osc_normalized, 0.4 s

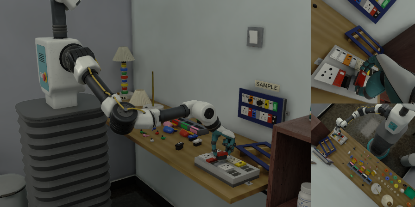R 463 -567 97, -1 0 -100, 99 -15 -1, 43, tips 15 17 124, 23 75 125, 6 75 125, -10 43 56, -22 41 51. Base. Camera -480 -1541 682, 51 81 -27, 84 -54 -1

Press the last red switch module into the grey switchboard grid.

[-0.047, -0.374, -0.085, -0.001, -0.002, 0.187, 0.41, 0.000, 0.000, 0.000, 0.000, 0.000, 0.000, 0.000, 0.000, 0.000, 0.000, 0.000, 0.000, 0.000, 0.000, 0.000, 0.000, 0.000, 0.000]
